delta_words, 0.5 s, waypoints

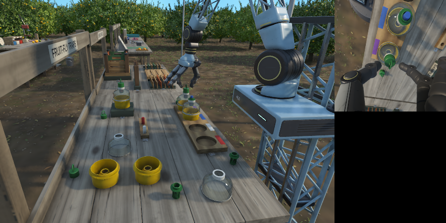R 119 339 1224, -7 100 -3, -90 -8 -42, 47, tips 0 -36 176, 30 122 159, 0 34 178, -30 122 159. Base. Camera 518, 1 39 92, 100 -1 0

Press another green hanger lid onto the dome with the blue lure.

R left 70 up 70 near 20 cw 13 tipright 1 open 1t500500500i500502499m500501500r500502498
